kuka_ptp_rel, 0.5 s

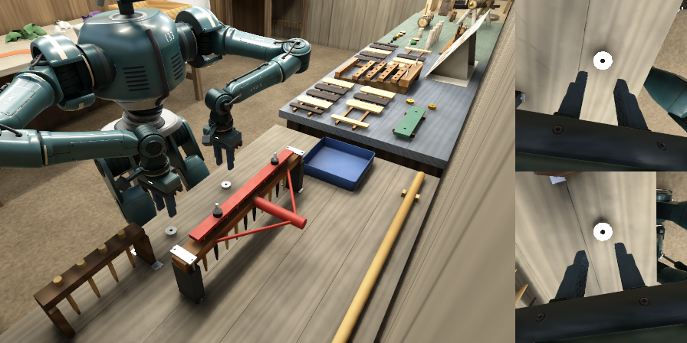R joints 91 48 -110 126 -102 74 -20, 347 -167 101, 1 1 -100, -99 -17 -1, 34. L joints 85 30 -103 126 76 -80 18, 306 72 101, 1 1 -100, -99 -17 -1, 34. Torso joints 382. Base. Camera 953 -438 702, -56 56 -61, 71 70 -1

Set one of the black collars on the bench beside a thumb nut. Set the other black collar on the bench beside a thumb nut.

R: PTP_REL {A1 10.78, A2 -2.94, A3 7.65, A4 -7.59, A5 16.40, A6 8.61, A7 -7.09}
L: PTP_REL {A1 10.61, A2 2.87, A3 9.54, A4 -5.45, A5 16.72, A6 -7.00, A7 -9.86}
